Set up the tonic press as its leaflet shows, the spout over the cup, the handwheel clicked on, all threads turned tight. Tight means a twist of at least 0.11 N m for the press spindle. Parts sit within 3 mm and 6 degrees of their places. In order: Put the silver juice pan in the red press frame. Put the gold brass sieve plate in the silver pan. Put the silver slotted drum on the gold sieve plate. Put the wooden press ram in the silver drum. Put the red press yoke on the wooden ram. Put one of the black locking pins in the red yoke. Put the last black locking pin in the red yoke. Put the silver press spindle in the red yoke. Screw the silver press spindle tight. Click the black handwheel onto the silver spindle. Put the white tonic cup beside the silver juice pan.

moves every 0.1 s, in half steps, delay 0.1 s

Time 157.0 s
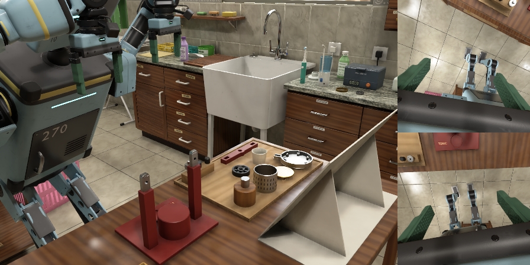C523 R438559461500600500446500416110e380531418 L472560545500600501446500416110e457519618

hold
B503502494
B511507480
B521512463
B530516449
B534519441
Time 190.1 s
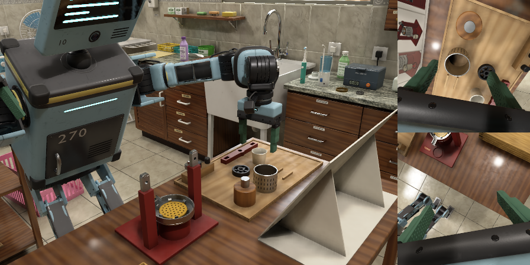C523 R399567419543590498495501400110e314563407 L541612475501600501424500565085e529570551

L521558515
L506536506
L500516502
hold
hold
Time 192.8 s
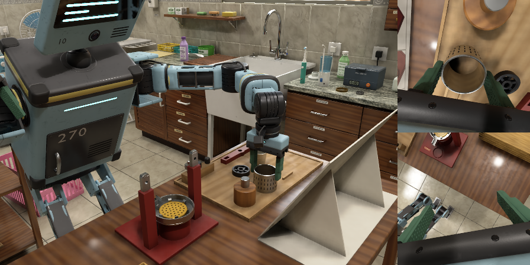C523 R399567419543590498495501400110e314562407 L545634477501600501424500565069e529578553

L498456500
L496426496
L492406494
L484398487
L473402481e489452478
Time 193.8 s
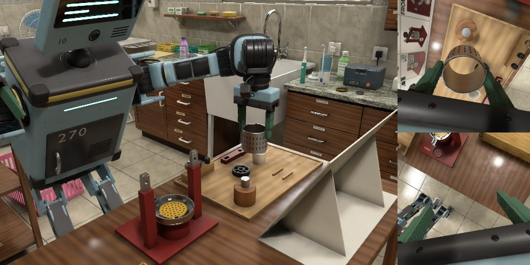C523 R399567419543590498495501400110e314562407 L531594467501600501423500564069e524559539

L426450447e464448451
L424456445e462460445
L422462443e458468441
L422468441498502502500
L422476441
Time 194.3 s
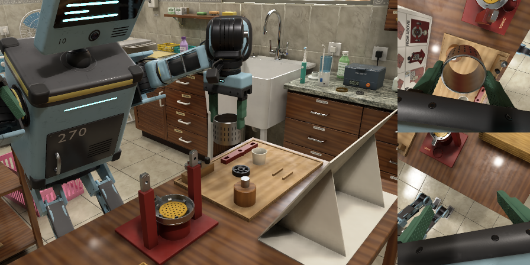C523 R399567419543590498495501400110e314562407 L511582452501600501423500564069e513549524

L420484439500500500500
L418494439e444488438
L420506441e444492442
L426520445
L440544454
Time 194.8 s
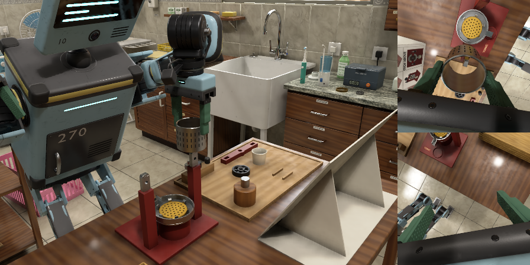C523 R399567419543590498495501400110e314562407 L489581435501600501424500565069e499548507

L457562465
L475576483
L490580494e516534497
L500582500e520534503
L500578500e518536503
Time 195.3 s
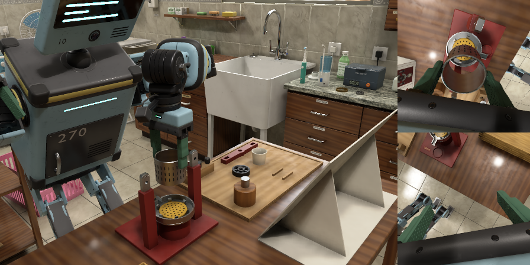C523 R399567419543590498495501400110e314562407 L480600428501600500424501565069e499557503

L500564500
L500544500
L500522500
hold
hold
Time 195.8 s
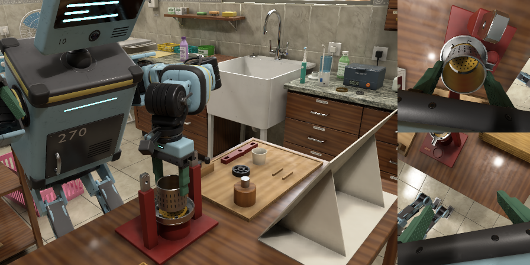C523 R399567419543590498495501400110e314562407 L481613429501600500424500565069e501563503

hold
hold
L500502502
L500508502500500498500
L500512502
L498512502
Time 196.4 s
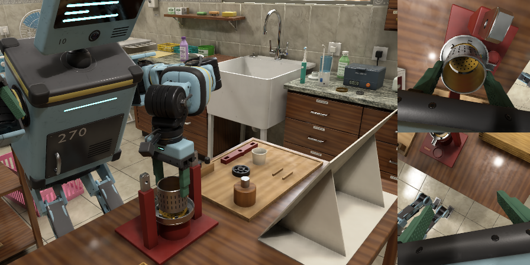C523 R399567419543590498495501400110e314562407 L481615429502600500424501565069e502563503

L500514500
L500512500
L500506500
hold
L500500500
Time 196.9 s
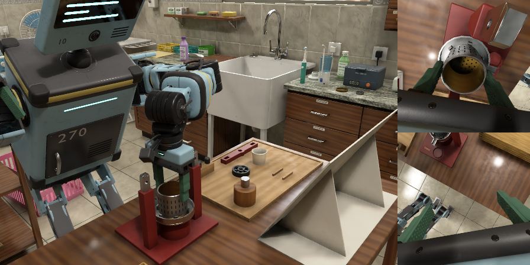C523 R399567419543590498495501400110e314562407 L481618429502600500424501565069e502565503

hold
L500500500500500500513
hold
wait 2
L500498500
L500480500
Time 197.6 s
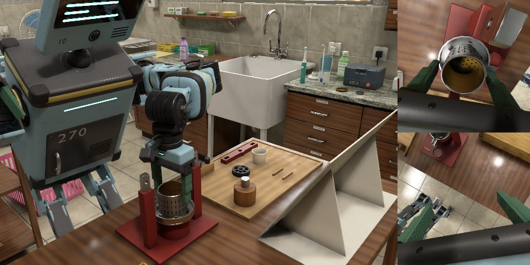C523 R399567419543590498495501400110e314562407 L481617429502600500424501565082e502565503

L500458500
L498432500e488462500
L502412504e486450504
L516408511
L535418523
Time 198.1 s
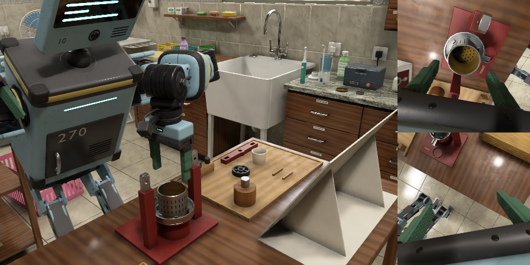C523 R399567419543590498495501400110e314562407 L482599430502600500424501565082e500555504

L557442538
L576466549500500502462
L584486553e548492558
L586498555
L584506555
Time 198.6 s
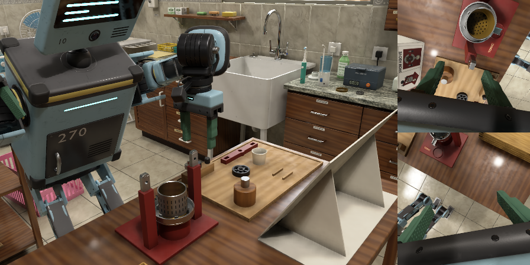C523 R399567419543590498495501400110e314562407 L502590443501600500424501565051e511552518

L584514555
L582528553
L576540549e536524555
L563560540e530526547
L549576530
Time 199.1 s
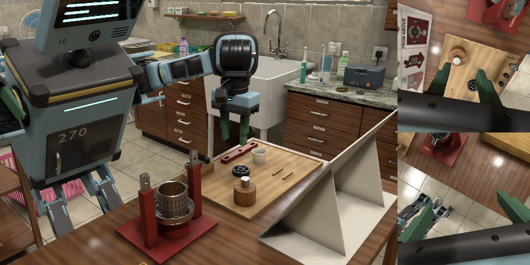C523 R399567419543590498495501400110e314563407 L523599457501600500424500565044e521558533

L531588519
L518588511500498500500
L508570506
L502548502
L502524500
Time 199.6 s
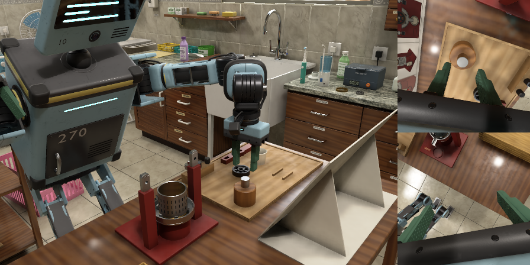C523 R399567419543590498495501400110e314563407 L527619460500600500423500564044e525569537

hold
L500500500
hold
L498502500
L500514498
L502528498e500502496
L502534498500502498500e500504496
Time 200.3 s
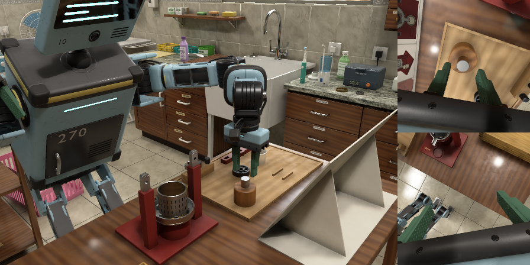C523 R399567419543590498495501400110e314562407 L528623460500600501423500564044e525570537

L500530498e502514500
L498530500500500500500e502518498
L500524502e502514502
Le500502500
L500506500
